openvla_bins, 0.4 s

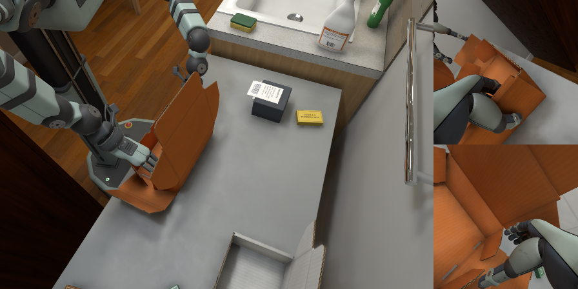R -199 56 732, 2 55 84, 94 27 -19, 77, tips 12 -6 105, 18 84 105, 3 84 105, -11 84 103. L -120 -84 928, -2 54 84, 45 -75 49, 32, tips 13 -20 104, 18 -65 105, 4 -65 105, -10 -63 102. Base. Camera 773, 0 -54 -84

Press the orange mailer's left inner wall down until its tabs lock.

127 136 133 128 136 141 254 128 127 128 128 129 128 128 130 128 128 129 127 128 128 128 128 128 128 56 128 128 128 128 128 128 128 128 128 128 128 128 128 128 128
